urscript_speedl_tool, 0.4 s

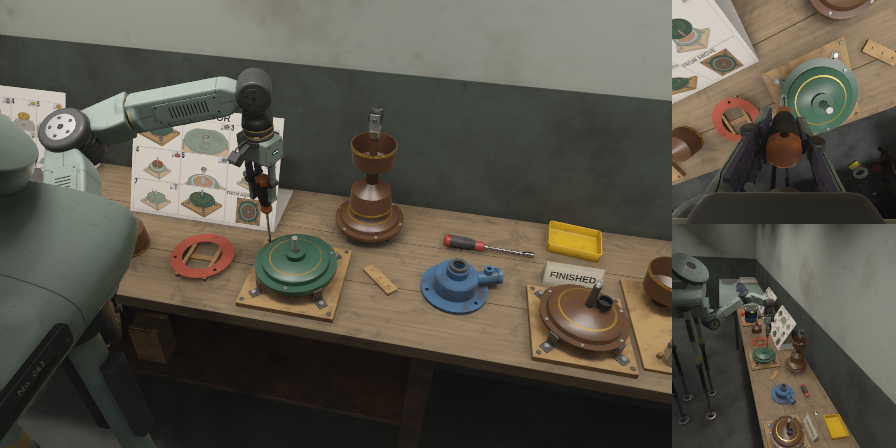R -155 710 942, 0 100 1, 81 0 -58, 31. Base. Camera 934, 0 65 76, 100 -1 0

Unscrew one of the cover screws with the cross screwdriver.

speedl(in_tool([0.003, 0.004, 0.000, 0.00, 0.00, -2.15]), a=5)
rq_move(210)
set_base([0.000, 0.000, 0.000])
